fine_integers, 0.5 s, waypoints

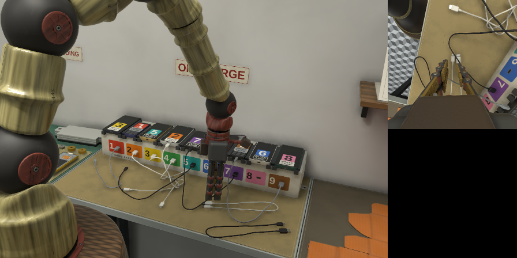R 498 -264 64, -1 3 -100, 97 26 0, 24. Base. Camera -448 -409 682, 89 20 -40, 23 -97 3
49806,-26447,6416,-18972,-24737,-288,2367,0,0,0

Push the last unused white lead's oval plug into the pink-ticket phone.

49974,-28146,2114,-19917,-24218,-83,1549,-25,3,-6
